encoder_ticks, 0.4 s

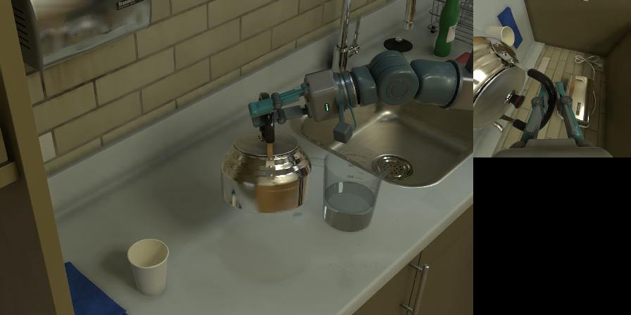R joints -52 101 114 119 -2 -25 81, 602 711 334, 61 76 -25, -1 32 95, 11. Torso joints 667. Base. Camera -45 1420 954, 56 -57 -60, -71 -71 1
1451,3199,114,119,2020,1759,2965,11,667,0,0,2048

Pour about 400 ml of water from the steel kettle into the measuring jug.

1490,3171,165,170,2211,1782,2713,0,667,0,0,2048
